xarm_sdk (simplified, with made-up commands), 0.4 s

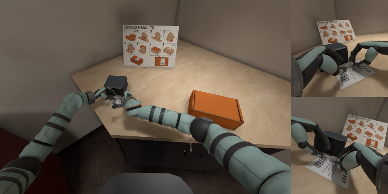R 552 143 18, 32 53 -79, 95 -14 29, 4, tips 13 34 102, 17 50 105, -1 50 105. L 552 191 39, 11 -70 -71, -95 14 -29, 18, tips 13 -24 104, 18 -55 105, 3 -54 105. Base. Head 0 45. Camera 105 2 533, 67 0 -74, 0 -100 0
right.set_servo_cartesian([551.9, 143.0, 18.1, 159.7, -33.0, 93.0])
right.set_gripper_position(39)
right.move_thumb(12.5, 33.5, 102.5)
right.move_index(16.6, 49.5, 104.5)
right.move_middle(-0.6, 50.2, 104.6)
left.set_servo_cartesian([551.5, 190.8, 39.4, -157.7, -40.1, -113.4])
left.set_gripper_position(192)
left.move_thumb(13.0, -23.8, 104.5)
left.move_index(17.9, -55.0, 105.5)
left.move_middle(3.2, -54.2, 105.1)
base.move(0.0, 0.0, 0.0)
head.move(0.1, 44.7)

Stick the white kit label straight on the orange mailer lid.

right.set_servo_cartesian([551.3, 142.5, 16.9, 159.7, -32.8, 93.0])
right.set_gripper_position(0)
right.move_thumb(12.5, 33.6, 104.7)
right.move_index(17.6, 44.0, 105.2)
right.move_middle(3.2, 44.1, 105.6)
left.set_servo_cartesian([551.2, 191.3, 40.3, -157.7, -40.0, -113.4])
left.set_gripper_position(195)
left.move_thumb(13.0, -23.1, 104.4)
left.move_index(17.8, -55.0, 105.5)
left.move_middle(3.2, -54.9, 105.2)
base.move(-0.1, 0.0, 0.0)
